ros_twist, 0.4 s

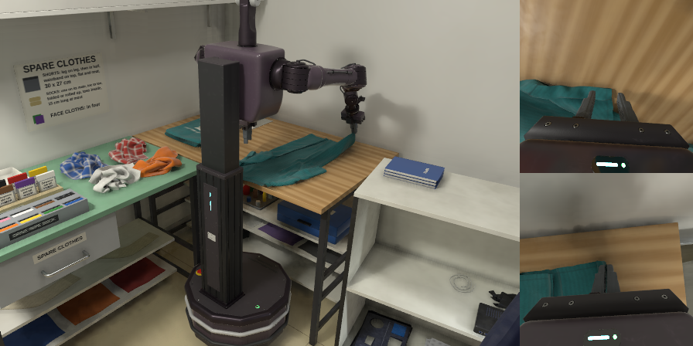R 698 -177 900, 38 0 -93, 0 -100 0, 2. L 268 179 882, 4 0 -100, 94 33 3, 40. Base. Camera -1246 -1131 1661, 70 57 -43, 64 -77 2

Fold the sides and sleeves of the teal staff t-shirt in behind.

right_twist: {linear: {x: 0.002, y: -0.021, z: 0.009}, angular: {x: 0.00, y: 0.00, z: 0.00}}
right_gripper: {position: 0.005}
left_twist: {linear: {x: 0.000, y: -0.001, z: 0.000}, angular: {x: 0.00, y: 0.00, z: 0.00}}
left_gripper: {position: 0.040}
cmd_vel: {linear: {x: 0.000, y: 0.000}, angular: {z: 0.000}}
